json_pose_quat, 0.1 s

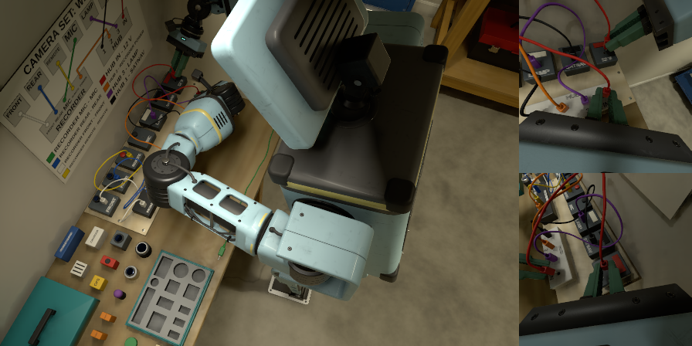R 587 -223 73, 18 68 -71, 97 -26 0, 12. L 477 -168 74, 62 -35 -70, -49 -87 0, 12. Base. Camera 74 460 1113, 13 -40 -91, -93 -36 3
{"right": {"position": [0.587, -0.223, 0.073], "rotation": [0.233, -0.732, -0.563, -0.303], "gripper": 0.012}, "left": {"position": [0.477, -0.168, 0.074], "rotation": [0.096, 0.893, -0.236, 0.372], "gripper": 0.012}, "base": [0.000, 0.000, 0.000]}

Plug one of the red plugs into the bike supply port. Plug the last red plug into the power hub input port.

{"right": {"position": [0.587, -0.223, 0.070], "gripper": 0.000}, "left": {"position": [0.478, -0.167, 0.070], "gripper": 0.000}}
